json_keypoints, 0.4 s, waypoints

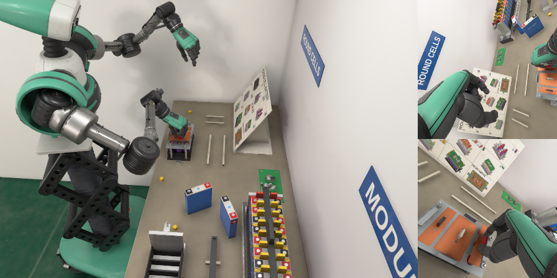R 410 -4 917, 1 0 -100, 97 -26 0, 7, tips 15 30 124, 16 59 125, 7 45 62, -10 42 56, -22 42 51. L 488 154 1190, 22 13 -97, -49 87 0, 24, tips 15 -20 125, 15 -74 126, 7 -44 74, -10 -40 66, -21 -39 59. Base. Camera 322 -1040 1785, 16 74 -65, 98 -20 1
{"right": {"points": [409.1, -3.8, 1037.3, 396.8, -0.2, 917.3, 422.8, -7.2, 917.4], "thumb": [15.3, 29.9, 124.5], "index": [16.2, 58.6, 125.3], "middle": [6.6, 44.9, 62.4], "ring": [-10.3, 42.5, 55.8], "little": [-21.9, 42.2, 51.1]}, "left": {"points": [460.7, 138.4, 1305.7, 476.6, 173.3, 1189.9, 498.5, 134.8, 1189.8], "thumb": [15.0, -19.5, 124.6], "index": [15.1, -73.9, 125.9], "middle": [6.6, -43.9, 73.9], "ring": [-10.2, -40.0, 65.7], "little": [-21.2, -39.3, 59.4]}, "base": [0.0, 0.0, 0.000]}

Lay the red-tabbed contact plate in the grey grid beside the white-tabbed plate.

{"right": {"points": [404.7, -2.3, 1034.1, 395.2, 0.2, 914.1, 414.5, -5.0, 914.1], "thumb": [16.9, 41.7, 121.4], "index": [17.7, 47.8, 121.7], "middle": [6.6, 44.9, 62.3], "ring": [-10.7, 42.8, 55.5], "little": [-21.2, 41.3, 51.6]}, "left": {"points": [460.9, 138.4, 1305.4, 476.9, 173.3, 1189.6, 498.7, 135.0, 1189.4], "thumb": [14.8, -19.7, 124.6], "index": [15.0, -73.6, 125.9], "middle": [6.6, -43.3, 73.4], "ring": [-10.3, -40.7, 65.4], "little": [-20.7, -39.5, 59.1]}, "base": [0.1, 0.1, 0.000]}
